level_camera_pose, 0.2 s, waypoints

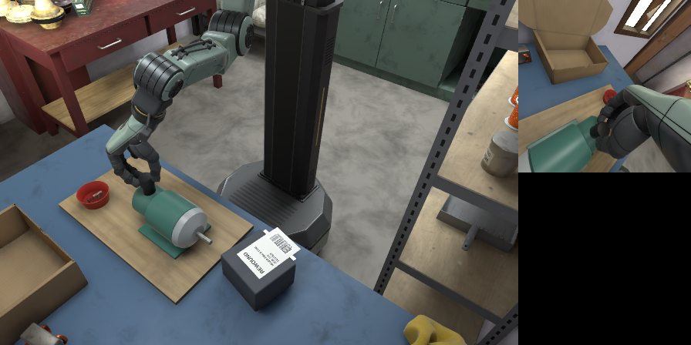R -256 618 620, 20 98 -5, -96 21 19, 23, tips 16 34 148, 32 76 150, 7 77 149, -13 49 70. Base. Camera 771, 0 70 72, 100 0 0
R436655405520598495404521519023t500500500i500500500m500500500r500500500 B500500500

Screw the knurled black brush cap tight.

R436655405518598490413521546009t508516496i498492497m500493498r500500499
